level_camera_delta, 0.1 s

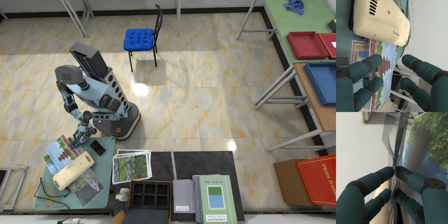R -903 1405 324, -73 3 -68, -18 96 23, 0, tips 18 -4 132, 19 10 132, -19 8 132, -19 -6 132. L -779 1284 363, -39 50 -77, -22 -87 -45, 25, tips 19 21 131, 19 -21 131, -19 -20 131, -19 21 131. Base. Camera 1462, -2 90 43, 100 2 0

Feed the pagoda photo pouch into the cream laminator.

R501500499500501500500t500527482i500460471m500463472r500536473 L500500500500500500501t500500500i500500500m500500500r500500500 B500500500
